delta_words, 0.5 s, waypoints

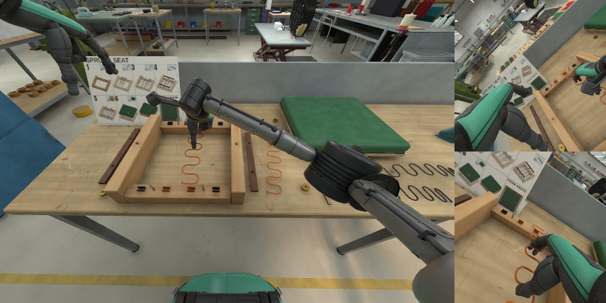R -111 361 408, -14 99 -6, 2 7 100, 75, tips 14 0 125, 24 92 125, 6 86 126, -10 43 56, -22 42 51. L -303 138 358, -1 100 -1, -13 -1 -99, 96, tips 15 12 123, 23 -106 124, 6 -106 125, -10 -40 66, -22 -39 60. Base. Head 0 38. Camera 466, 0 73 68, 100 0 0

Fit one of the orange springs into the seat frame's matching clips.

R down 31 tipaway 1 cw 1 tipright 3 close 15t502517501i499484501m500498500r500500500l500500500 L right 0t500500500i500500500m500500500r500500500l500500500 B500500500
